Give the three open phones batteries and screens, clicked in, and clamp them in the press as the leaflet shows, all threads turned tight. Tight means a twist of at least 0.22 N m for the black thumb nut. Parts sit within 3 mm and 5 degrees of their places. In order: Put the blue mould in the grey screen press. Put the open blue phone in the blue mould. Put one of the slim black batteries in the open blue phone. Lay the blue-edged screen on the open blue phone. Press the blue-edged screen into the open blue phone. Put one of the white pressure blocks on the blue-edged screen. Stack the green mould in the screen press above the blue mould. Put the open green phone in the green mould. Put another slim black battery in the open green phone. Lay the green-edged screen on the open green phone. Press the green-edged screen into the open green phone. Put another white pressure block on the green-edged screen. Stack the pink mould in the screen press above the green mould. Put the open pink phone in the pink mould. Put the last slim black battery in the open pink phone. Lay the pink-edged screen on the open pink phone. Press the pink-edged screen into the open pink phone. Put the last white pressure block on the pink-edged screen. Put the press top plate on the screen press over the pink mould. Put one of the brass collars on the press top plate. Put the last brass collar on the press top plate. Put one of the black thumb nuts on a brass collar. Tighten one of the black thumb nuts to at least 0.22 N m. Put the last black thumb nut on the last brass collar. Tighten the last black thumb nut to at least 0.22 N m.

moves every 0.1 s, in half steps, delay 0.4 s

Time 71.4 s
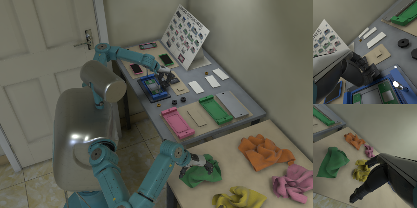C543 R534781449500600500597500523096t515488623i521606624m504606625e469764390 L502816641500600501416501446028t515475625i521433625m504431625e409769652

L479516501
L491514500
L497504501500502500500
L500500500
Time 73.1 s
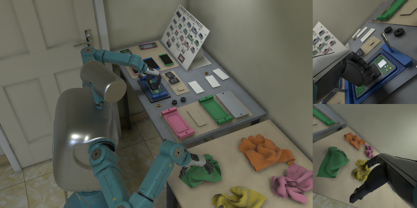C543 R534781449500600500597500523096t515488623i521606624m504606625e469764390 L488821641501600500408501460028t515475625i521433625m504431625e394773650

L500498500t500500499i500498501m500499500
Lt500502500i500496501
L500494500t500502500i500496500
L500490500i500498500
L500484500
L500478500
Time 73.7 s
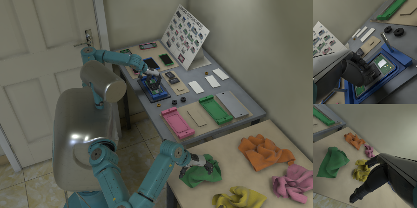C543 R534781449500600500597500523096t515488623i521606624m504606625e469764390 L488821641500600500408500460028t515475624i521432626m504430626e394773650

L500476500
L500476500
L500484500
hold
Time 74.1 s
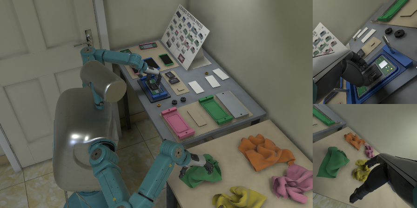C543 R534781449500600500597500523096t515488623i521606624m504606625e469764390 L488817641501600500408501460032t515477624i521429626m504430625e394773650

hold
hold
L501484516t500505500i500495500m500495500
L498464535t500511500i500490500m500489500
